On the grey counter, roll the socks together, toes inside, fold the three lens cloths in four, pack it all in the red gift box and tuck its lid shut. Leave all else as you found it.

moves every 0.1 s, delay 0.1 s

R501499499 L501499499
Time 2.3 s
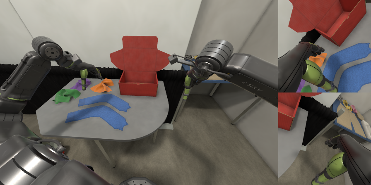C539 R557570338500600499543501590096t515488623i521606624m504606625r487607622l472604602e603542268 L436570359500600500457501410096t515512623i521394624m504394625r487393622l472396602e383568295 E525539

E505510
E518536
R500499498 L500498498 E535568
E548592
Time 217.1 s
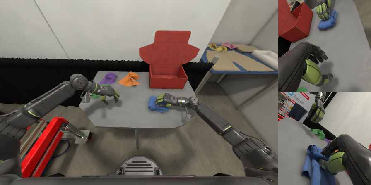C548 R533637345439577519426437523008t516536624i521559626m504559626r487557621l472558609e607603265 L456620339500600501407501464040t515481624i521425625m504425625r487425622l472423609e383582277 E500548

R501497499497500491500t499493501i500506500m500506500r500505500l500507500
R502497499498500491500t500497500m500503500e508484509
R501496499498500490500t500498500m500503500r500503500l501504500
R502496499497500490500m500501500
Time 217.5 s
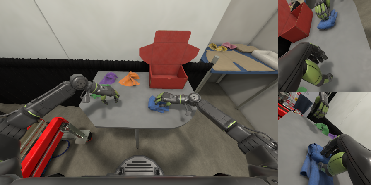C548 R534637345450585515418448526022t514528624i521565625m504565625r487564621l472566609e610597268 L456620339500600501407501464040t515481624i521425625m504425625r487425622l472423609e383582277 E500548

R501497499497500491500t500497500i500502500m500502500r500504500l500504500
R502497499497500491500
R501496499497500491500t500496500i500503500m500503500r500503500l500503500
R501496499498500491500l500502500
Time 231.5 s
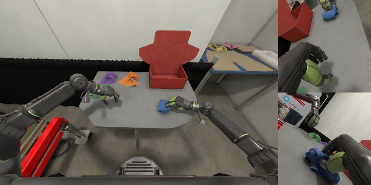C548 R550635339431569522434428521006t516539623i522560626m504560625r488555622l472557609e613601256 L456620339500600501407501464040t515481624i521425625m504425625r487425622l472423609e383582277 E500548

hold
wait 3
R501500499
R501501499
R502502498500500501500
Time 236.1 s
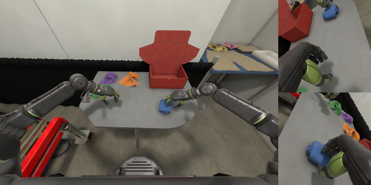C548 R554627336493600503407492537038t515520624i521573625m504573626r487574622l472576609e622577267 L456620339500600500407501464040t515481624i521425625m504425625r487425622l472423609e383582277 E500548

R498482498498507497500
R497482499498507497500
R497483499499506497500
R497486498499505497500
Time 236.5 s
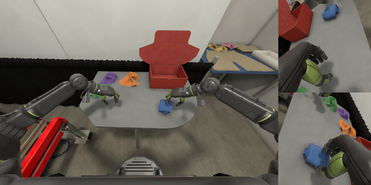C548 R553620336497600501411497546038t515520624i521573625m504573626r487574622l472576609e623575268 L456620339500600501407501464040t515481624i521425625m504425625r487425622l472423609e383582277 E500548

R499490499499504498500
R499495499
hold
hold
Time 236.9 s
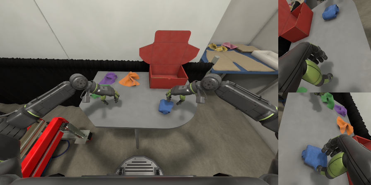C548 R553616336500600500414500550038t515520624i521573625m504573626r487574622l472576609e623574268 L456620339500600501407501464040t515481624i521425625m504425625r487425622l472423609e383582277 E500548

B501501500
B505508500
B514520500
B523532499
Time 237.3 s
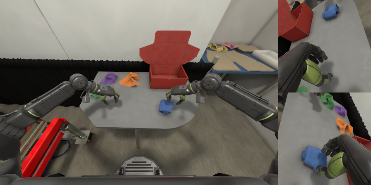C548 R552616336499600500414499550038t515520624i521573625m504573626r487574622l472576609e622574269 L455619340500600501407500464040t515481624i521425625m504425625r487425622l472423609e382582277 E500548

B528539499
B528539500
B524533500
B516522500
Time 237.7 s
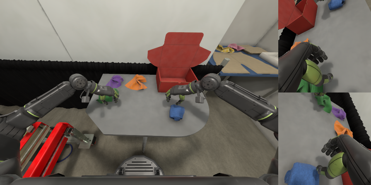C548 R554617335500600499413500550038t515520624i521573625m504573626r487574622l472576609e624574267 L456620339501600500407501464040t515481624i521425625m504425625r487425622l472423609e385582276 E500548

hold
hold
hold
hold
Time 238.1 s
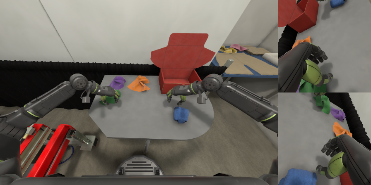C548 R554616335499600500414500550038t515520624i521573625m504573626r487574622l472576609e623573268 L456619339500600501407500464040t515481624i521425625m504425625r487425622l472423609e383582277 E500548

hold
hold
hold
hold
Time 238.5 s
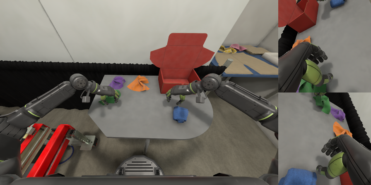C548 R553617336500600500413500550038t515520624i521573625m504573626r487574622l472576609e623574268 L456620339500600500407501464040t515481624i521425625m504425625r487425622l472423609e383582277 E500548

hold
hold
R490499507500502500500 L504499509500497500500t500499500i500501500m500501500r500501500
R479499515500505500500t500501500i500499500m500499500r500499500l500499500 L508500520500493500500l500501500
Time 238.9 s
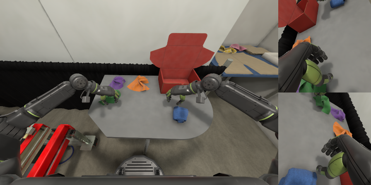C548 R551616337499600500414500551038t515520624i521573625m504573626r487574622l472576609e621575270 L456620341500600501407501463040t515481624i521425625m504425625r487425622l472423609e383582278 E500548

R470501524500507500500 L512500530500490500500t501494499i500503499m500502499
R464501530500509500500 L516499537500488500500t500499500i501500500m500501500r500502500l500502500
R464502533501509499500t500501500i500499500 L517499539500487500500t500494499i500503500m500502500
R467502534501509499500m500499500r500499500l500499500 L517500539500487500500t500501500i500501500r500502500l500502500
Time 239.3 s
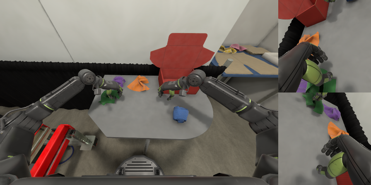C548 R539617347500600499420500560036t515521624i521572625m504572626r487573622l472575609e614578280 L462620353500600500414500450036t515478624i521427625m504427625r487427622l472425609e390584285 E500548

R470503534501508500500t500505499i500497499m500498499 L517500539501488501500t500493499i500503500
R473504535501508500500t500501500i500499500m500499500 L517500539501488501500t500502500i500499500
R476506536501508500500 L517501539501488500500t500497500i500502500m500501500
R478508538501507500500 L517504540501488500500t500503501i500499500
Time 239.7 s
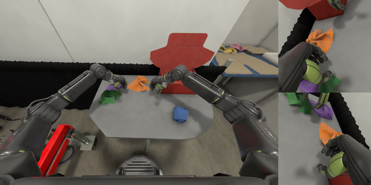C548 R527619363500600500428500569032t515524624i521571625m504571625r487572622l472574609e599582293 L469620371500600499424499435031t515475624i521429625m504428625r487428622l472426609e403584296 E500548

R481512538500507500500 L516509540501489500500t500502501
R483515539501507500500 L516514539501490500500i500499500
R486518539501506500500 L516518539501490500500
R488519539501506500500i500499500m500499500r500499500 L515520537501491501500i500501500
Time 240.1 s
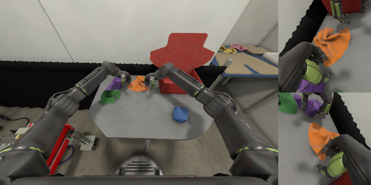C548 R519626380500600499435501576034t515523624i521571625m504571625r487572622l472574609e583582302 L477625388500600499436499423033t515477625i521428625m504429625r487428622l472426609e419583304 E500548

R491517532501505500500 L512517530501493501500
R495513523501503500500 L509513520502495500500
R499506512 L505507510502497500500
Ri500501500 L501501502
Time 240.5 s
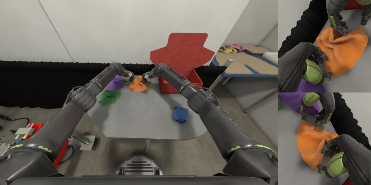C548 R516633393500600499440501580033t515523624i521570625m504570625r488571622l472574609e565581308 L482633400500600499443500418033t515477625i521429625m504429625r487428622l472426609e441578310 E500548

hold
hold
hold
hold
hold
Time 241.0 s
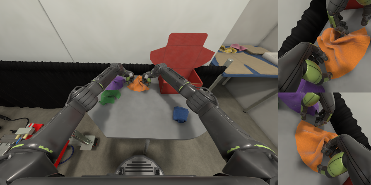C548 R516633393500600500440500580033t515523624i521571625m504570625r488571622l472574609e565581308 L482633400500600500444500417033t515477625i521429625m504429625r487428622l472426609e441578310 E500548

L499499497
hold
hold
hold
R500503499 L500502498
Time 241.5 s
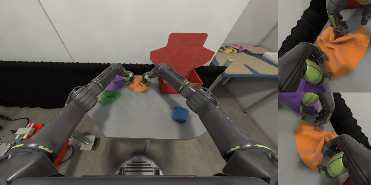C548 R516633393500600500440500580033t515523624i521571625m504570625r488571622l472574609e565581308 L482633400500600500444500417033t515477625i521429625m504429625r487428622l472426609e440579310 E500548

R500508499 L500506499
R499510499 L500508499
R498509499 L501507499500500500500
R498509500 L500507499
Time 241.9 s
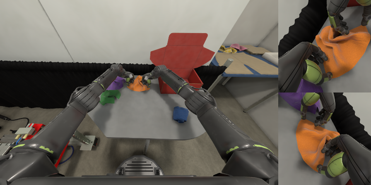C548 R516637394500600500440500580033t515523624i521571625m504570625r488571622l472574609e563582308 L482636401500600500444500417033t515477625i521429625m504429625r487428622l472426609e443579310 E500548

R499508500 L500506499
R500505499 L500503498
R500500498501501501500
L500499497
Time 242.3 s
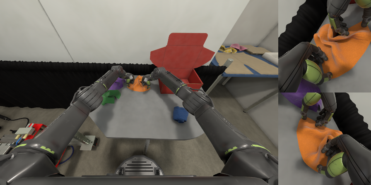C548 R515640394500600500440500580033t515523624i521571625m504570625r488571622l472574609e562583307 L482639401500600500444500417033t515477625i521429625m504429625r487428622l472426609e446578310 E500548

R500498498500500500500
hold
hold
hold
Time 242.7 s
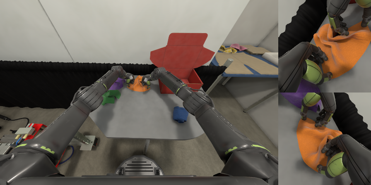C548 R515640394500600500440500580033t515523624i521571625m504570625r488571622l472574609e562583307 L482639401500600500444500417033t515477625i521429625m504429625r487428622l472426609e446578310 E500548

hold
L500497496
hold
hold
hold
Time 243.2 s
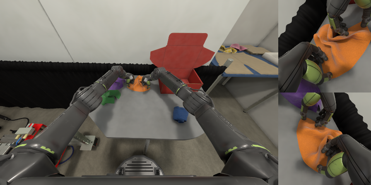C548 R515640394500600500440500580033t515523624i521571625m504570625r488571622l472574609e562583307 L482639401500600500444500417033t515477625i521429625m504429625r487428622l472426609e445579310 E500548

hold
R500499498 L500499497
R500500498 L500500497
R500502498 L499501497
R500502498 L499502497
R500502498 L500502497
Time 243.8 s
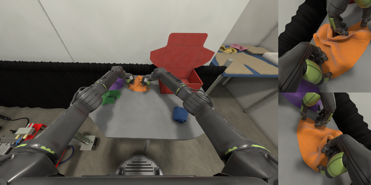C548 R515640394500600500440500580033t515523624i521571625m504570625r488571622l472574609e562583307 L482639401500600500444500417033t515477625i521429625m504429625r487428622l472426609e446579310 E500548

R500501499 L500501497
R500502499 L500502497
R500501499
R500502498
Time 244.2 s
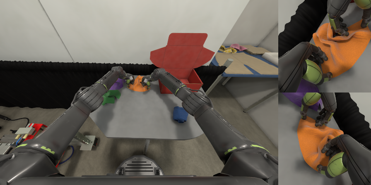C548 R515641394500600500440500580033t515523624i521571625m504570625r488571622l472574609e561584308 L482640401500600500444500417033t515478625i521429625m504429625r487428622l472426609e447578311 E500548

R500503498m500501500
hold
Rt500501500m501501500
Rm501501500
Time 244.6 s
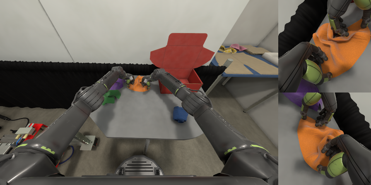C548 R515642395500600500440500580033t515522624i521571625m504570625r488571622l472574609e561584308 L482640401500600500444500417033t514478625i521429625m504429625r487428622l472426609e447578311 E500548

Li500499501m500499501
hold
Rt501501501 Lt502499500
Rt501500500m500501500r500497500l500496500 Lt501498499i500501500m500500501r500505500l500505500
Rt501508499i500495499m500498500r500495500l500494500 Lt501492498i500504499m500502499r500508500l500508500
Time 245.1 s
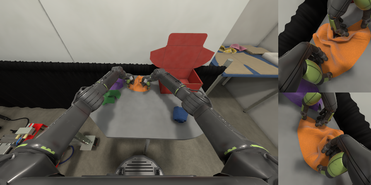C548 R515642395500600500440500580034t515522624i521571625m505571625r488571622l472574609e561584308 L482640402500600500444500417032t515477625i521430626m504429625r487428622l472426609e447578311 E500548

Rt502517496i500491498m500495499r500495500l500494500 Lt500487497i500507498m500504499
Rt502523493i499488497m500494498 Lt500486497i500508498
Ri499490498m500494499r500497500l500497500 L499502497t500491498i500505499
Rt501511497i500493499m500496500r500497500l500497500 Lt500505502i500498501m500499501r500501500l500501500
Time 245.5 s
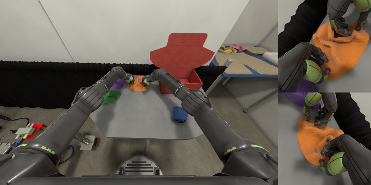C548 R515642394500600500440500580008t516540620i521561623m505566623r488566622l472568609e560584307 L482640401500600500444501417014t516464622i521437624m504434624r487436622l472434609e447578310 E500548

Rt500502501i500497500r500496500l500496500 L498502496t499511503i500495502r500496500l500496500
R501501498t499496503i500500501r500496500 Li500494502m500498502
R501502499t499494503m500499501r500496500l500496500 Li500494502
Rt499493503i500501501r500496500l500496500 Lt500505501i500494501r500499500
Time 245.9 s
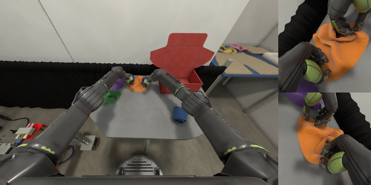C548 R515642395499600501440499580003t516542621i520558623m505562623r488561622l472563609e560584308 L482640402500600501444501417022t515471624i521435625m504434625r487432622l472430609e448578311 E500548

R501503498t499494502 Lt500505501
R501503498t500495501i500502501r500498500 L499503497t500502501i501495501
Rt500496501i500503501 Lt500499500i500498501r500504500l500504500
Rt500495501i500504501m499501501r500501500l500501500 Lt501491498i500504499m500502499r500506500l500506500
Rt500493502i501506501m499503501r500505500l500505500 Lt502483495i500509498m500504499r500506500l500506500
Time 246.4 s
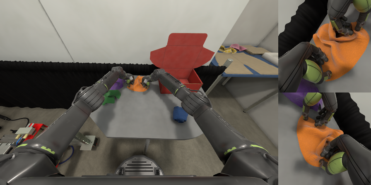C548 R515642395499600501440499580008t516537622i520558624m505561624r488558622l472560609e560584308 L482640402500600501444501417024t515473624i521433625m504433625r487433622l472431609e448578311 E500548

R501503498t499492502i501507501m500504501r500508500l500508500 Lt502481494i500510497m500505498
Rt499494502i501504501m500502501r500505500l501505500 Lt501485495i500508498m500504499
Rt499494502i500503501m500501501 Lt501491497i500506499m500504500r500502500l500502500
R501503497t499497502i500499501m500499501r500498500l500498500 Lt498513505i500496502m500500502r500499500l500499500
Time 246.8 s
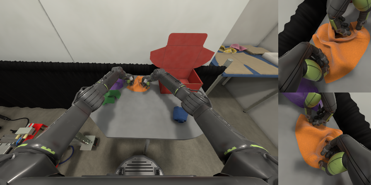C548 R515642395499600501440499580014t515534623i521563624m504563624r488564622l472567609e560584308 L482640401500600500444501417000t517455619i521442623m504438623r487439622l472436609e448578311 E500548

Rt500505499i500499500r500495500l500495500 Lt499510504i500497502m500498502r500502500l500502500
R502503498t502514496i499493498m500497499 Lt499513505i500494502r500499500l501500500
R502503498t502520493i499490497m500495498r500496500l500496500 L499502497i500496502m500498502r500499500l500499500
R501502498 L499503497t500504501m500498501r500501500l500501500
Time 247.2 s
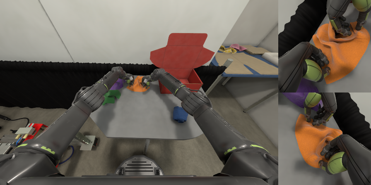C548 R515642395500600500440499580004t516541622i521559624m504561624r488560622l472562609e560584308 L482640402500600501444501417009t516464623i521441624m504439624r487439622l472438609e448578311 E500548

Ri500494498m500497499r500498500l500498500 Lt500494499i500502500m500501500r500504500l500504500
R501502498t501511496i500493498m500497500r500498500l500498500 Lt501485495i500506498m500503499r500505500
Rt501510496 L499503496t502482493i500508497
Rt501508497i500494498r500498500 L499502496t501488495i500505498m500503499r500502500l500502500
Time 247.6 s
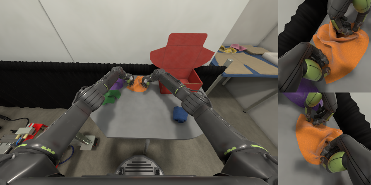C548 R515642395499600500440499580000t516545621i521558624m504558624r488558622l472559609e560584308 L482640402500600501444501417000t516457622i521444624m504441624r487443622l472441609e448578311 E500548

R500503498t501505498i500495499l500498500 Lt499511504i500495502m500498502r500497500l500497500
Rt501506498 L498502497t499512504m500496502r500499500l500499500
Rt501511495i500492497m500497499r500499500 Lt500505502i500498501m500498501r500502500l500502500
Rt501513495i500491497 L499503497t500502501i500500501m500501501r500502500l500502500
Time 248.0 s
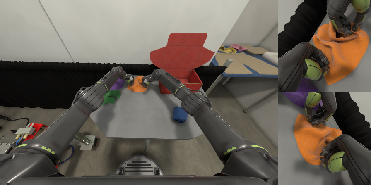C548 R515642395499600501440499580000t516544621i521558624m504557624r488556622l472558609e560584308 L482640402500600501444501417003t515461623i521443624m504442624r487442622l472440609e448578311 E500548

R500502498m500497499 Lt501496499m500500501r500503500l500503500
Ri499491497 Lt501488496i500504499m500502500
R501503498t501513494i499490497m500496499r500499500l500499500 Lt502480492i500508497m500504498r500502500l500502500
hold
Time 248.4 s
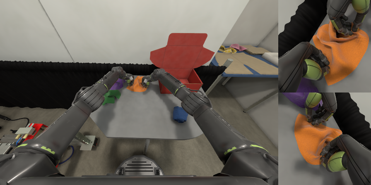C548 R515642395499600501440499580000t516545621i521558624m504557624r488555622l472557609e560584308 L482640402500600501444501417000t516457622i521445624m504443624r487445622l472443609e448578311 E500548

R501502498 Lm500503499r500501500
R500499499500500500500t502514494r500499500 L500499498500500500500t500505504i500501501m500501502r500505500l500505500
Ri499489496l500499500 Lr500505500
Rm501496498r500499500 Lt500503503i499502501m500502501r500506500l501505500
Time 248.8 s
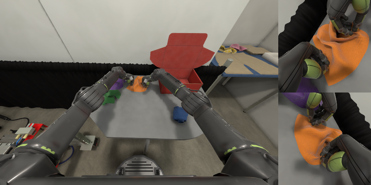C548 R515642395499600500440499580000t516545621i521558625m504556624r488554622l472556609e560584308 L482640402501600501444501417000t515455623i522445625m504446625r487448622l472446609e448578311 E500548

Lt500497500i500504500m500504500l501504500
Li500505500m500504500
Lt501496500i500506499m500505500
Li500506499m500505500
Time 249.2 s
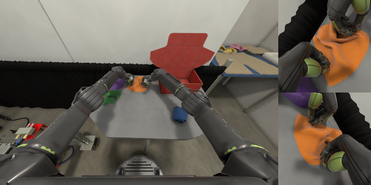C548 R515642395499600501440499580000t516546622i521558625m504556624r488554622l472555609e561584307 L482640402501600501444501417000t514457625i522447626m504449625r487453622l473451609e448578311 E500548

Lt501491497i499506498m500502499
Lt502480492i498513495m500506497
Lt503473489i498515494m501507496
L499498497t503478491i498512495m501505497r500499500l500498500
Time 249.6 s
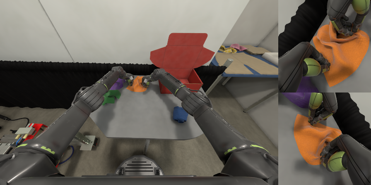C548 R515642395499600501440499580000t516546622i521558625m504556624r488554622l472555609e561584307 L482640401501600501444501417000t514456625i521450626m504451625r487453622l473451609e448578311 E500548

L499495497t502489496i498506498m500502499r500498500l500497500
L499491497501499500500t501508500i497494500m499491501r500489501l499491500
L498489496501498500500i500495501m500496500r500494500
L498490494501496500500t502514500i500489500m500489500r501491500l500490500
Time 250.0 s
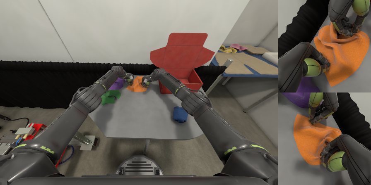C548 R515642395499600500440499580000t516546622i521558625m504556624r488554622l472555609e561584307 L482638401500600501444501417000t513456624i521448626m504448625r487447622l472446609e445579310 E500548

L498493492501495499500t502507501i500492501m500496500r500497499l500497500
L498497490501495499500t500512500i500488500m500488500r500492499l500489500
L498498489502495499500t500505500i500495500m500494500r500493500l500497500
L499501490502495499500t500510500i500491499m500489500r500490500l501490500
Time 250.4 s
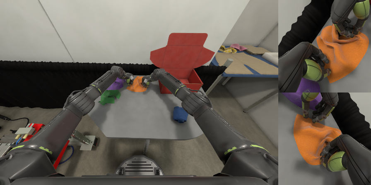C548 R515642395499600500440499580000t516546622i521558625m504556624r488554622l472555609e561584307 L481636398501600503450503413016t515469625i521437626m504438625r487440621l472437609e436583308 E500548

L499504493t500501500i500499499m500499500r500497500l501499500
L499505495500499500500t500506500i500494500m500495500r500493500l500492500
L499505497m500497500
L500503498
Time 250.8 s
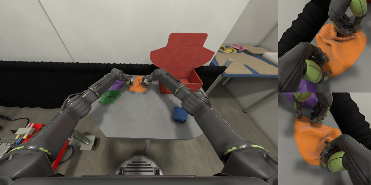C548 R515642395499600500440499580000t516546622i521558625m504556624r488554622l472555609e561584307 L481638396502600504454505411027t515474625i521432626m504432625r488432621l472430609e431587306 E500548

Li500499500
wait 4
L500499499
L501500500
hold
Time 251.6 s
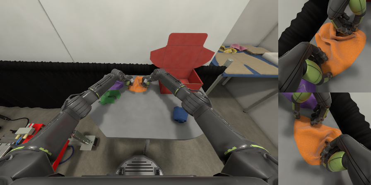C548 R515642395499600500440499580000t516546622i521558625m504556624r488554622l472555609e561584307 L481639396502600504454504411033t515477625i521429626m504429626r488429621l472427609e432587306 E500548

L500498500500499500500
hold
L500499499500500500500
hold
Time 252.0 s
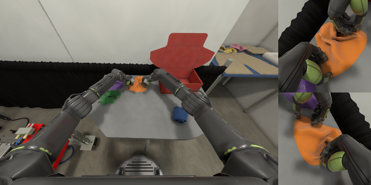C548 R515642395499600500440499580000t516546622i521558625m504556624r488554622l472555609e561584307 L481639396502600504454504411033t515477625i521429626m504429626r488429621l472427609e432587306 E500548

L500500498
L500501498
L500503499
L500503499
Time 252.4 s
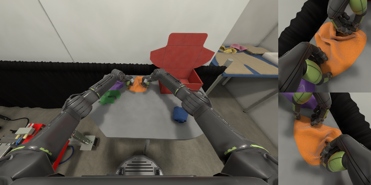C548 R515642395499600500440499580000t516546622i521558625m504556624r488554622l472555609e561584307 L481640396502600504454504411033t515477625i521429626m504429626r488429621l472427609e433587306 E500548

L500504498
hold
hold
hold
Lt501499500
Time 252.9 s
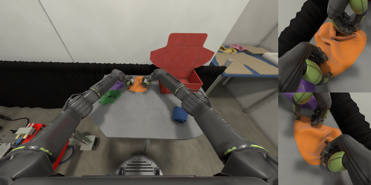C548 R515642395499600501440499580000t516546622i521558625m504556624r488554622l472555609e560584308 L481640397502600504454504411033t515477624i521429626m504429626r488429621l472427609e433587306 E500548

hold
L499503499
hold
L500503498
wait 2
Lt501501500i500498500m500498500r500498500l500498500
L500503499
L501502500t501502500
